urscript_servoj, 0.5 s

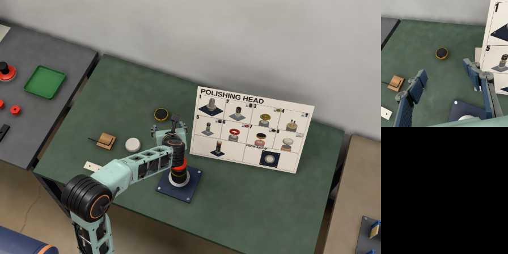R joints -23 16 -48 121 79 39 78, 582 -57 201, 66 24 -71, 34 -94 0, 80. Torso joints 305. Base. Camera -153 -289 1614, 47 10 -88, 20 -98 0
servoj([-0.4098, 0.2713, -0.8320, 2.1032, 1.3860, 0.6756, 1.3676])
rq_move(107)
set_torso([0.305])
set_base([0.000, 0.000, 0.0000])

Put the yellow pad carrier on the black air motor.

servoj([-0.3391, 0.6022, -0.6685, 1.9288, 1.7610, 0.6969, 1.1806])
